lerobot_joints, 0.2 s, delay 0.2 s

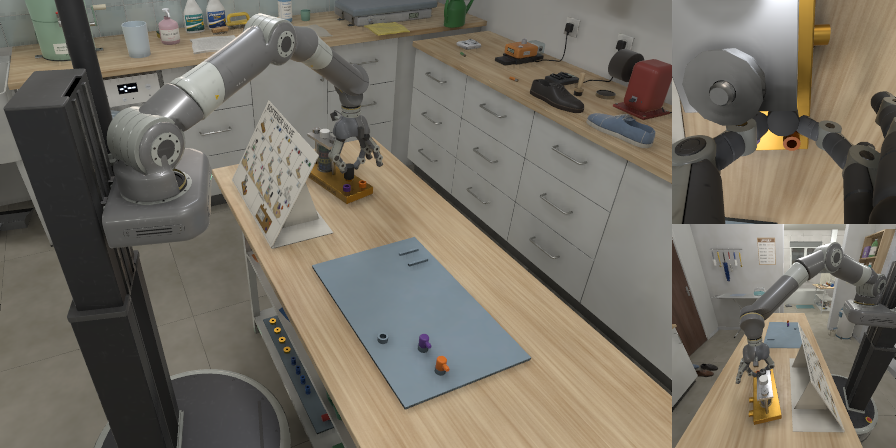R joints -42 66 2 60 -20 63 6, 577 486 87, 0 0 -100, 93 38 0, 26, tips 0 -27 175, 30 95 176, 0 22 177, -30 95 176. Torso joints 881. Base. Camera 269 -1061 936, 14 81 -57, 99 -17 0
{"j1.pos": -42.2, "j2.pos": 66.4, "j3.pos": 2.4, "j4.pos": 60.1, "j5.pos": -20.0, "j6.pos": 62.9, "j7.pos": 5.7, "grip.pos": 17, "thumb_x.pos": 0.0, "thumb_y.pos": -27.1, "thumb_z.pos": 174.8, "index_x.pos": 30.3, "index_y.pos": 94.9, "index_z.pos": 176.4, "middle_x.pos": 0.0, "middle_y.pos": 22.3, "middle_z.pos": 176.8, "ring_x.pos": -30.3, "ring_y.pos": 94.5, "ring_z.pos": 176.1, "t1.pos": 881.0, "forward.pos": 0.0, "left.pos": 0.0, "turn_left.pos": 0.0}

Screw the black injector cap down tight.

{"j1.pos": -43.8, "j2.pos": 66.4, "j3.pos": -0.5, "j4.pos": 59.8, "j5.pos": -16.3, "j6.pos": 63.0, "j7.pos": 19.5, "grip.pos": 8, "thumb_x.pos": 0.0, "thumb_y.pos": -5.1, "thumb_z.pos": 166.3, "index_x.pos": 30.3, "index_y.pos": 94.5, "index_z.pos": 176.6, "middle_x.pos": 0.0, "middle_y.pos": -9.4, "middle_z.pos": 162.1, "ring_x.pos": -30.3, "ring_y.pos": 94.4, "ring_z.pos": 176.1, "t1.pos": 881.0, "forward.pos": 0.0, "left.pos": 0.0, "turn_left.pos": 0.1}
